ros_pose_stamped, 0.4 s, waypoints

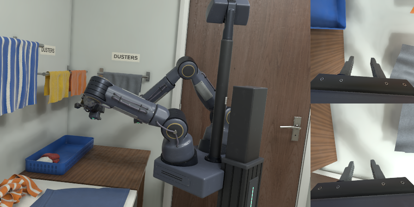R 500 -17 249, 66 -67 -35, 27 -23 94, 44. L 647 146 248, 55 -72 -43, 25 -35 90, 44. Base. Camera -678 1130 552, 67 -73 -13, -73 -68 8
right_pose: {position: {x: 0.4998, y: -0.0166, z: 0.2494}, orientation: {x: 0.755, y: 0.323, z: 0.209, w: 0.531}}
right_gripper: {position: 0.0440}
left_pose: {position: {x: 0.6467, y: 0.1465, z: 0.2481}, orientation: {x: 0.804, y: 0.266, z: 0.173, w: 0.503}}
left_gripper: {position: 0.0444}
base: {forward: 0.0000, left: 0.0000, turn_left: 0.000}

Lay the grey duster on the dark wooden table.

right_pose: {position: {x: 0.5250, y: -0.0199, z: 0.2708}, orientation: {x: 0.632, y: 0.257, z: 0.253, w: 0.686}}
left_pose: {position: {x: 0.6743, y: 0.1254, z: 0.2726}, orientation: {x: 0.664, y: 0.224, z: 0.234, w: 0.674}}
